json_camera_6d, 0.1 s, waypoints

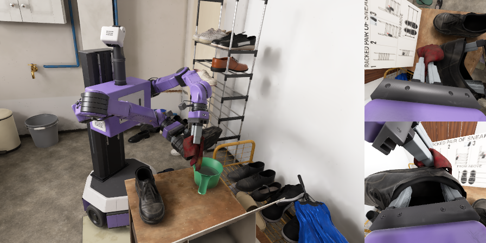R 30 96 987, 73 54 -42, -64 35 -68, 74. L 56 80 923, -11 99 -4, -43 -1 90, 10. Base. Camera 1277, 6 -90 -43
{"right": {"position": [0.030, 0.096, 0.987], "rotation": [0.219, -0.769, -0.601, -0.644, 0.348, -0.681], "gripper": 0.074}, "left": {"position": [0.056, 0.080, 0.923], "rotation": [-0.894, -0.120, -0.431, -0.433, -0.009, 0.901], "gripper": 0.010}, "base": [0.000, 0.000, 0.000]}

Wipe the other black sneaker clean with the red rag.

{"right": {"position": [0.030, 0.095, 0.986], "rotation": [0.214, -0.767, -0.605, -0.648, 0.351, -0.675], "gripper": 0.094}, "left": {"position": [0.146, 0.033, 1.011], "rotation": [-0.896, -0.118, -0.428, -0.429, -0.018, 0.903], "gripper": 0.006}, "base": [0.000, 0.000, -0.001]}
